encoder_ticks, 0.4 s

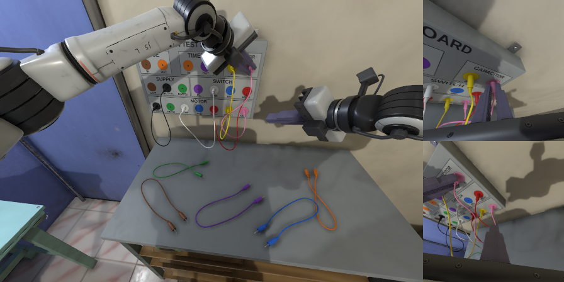R joints 101 70 -94 126 -118 42 96, 552 -181 257, 75 42 -51, -8 -71 -70, 0. L joints 101 9 -79 69 -106 49 79, 676 -120 366, 65 -58 -50, -9 -71 70, 11. Torso joints 303. Base. Head 0 40. Camera 156 0 502, 77 0 -64, 0 -100 0
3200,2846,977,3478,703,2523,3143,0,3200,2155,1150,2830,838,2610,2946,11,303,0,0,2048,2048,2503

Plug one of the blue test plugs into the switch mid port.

3200,2846,977,3478,703,2523,3143,0,3201,2158,1149,2836,839,2615,2950,26,303,0,0,2048,2048,2503
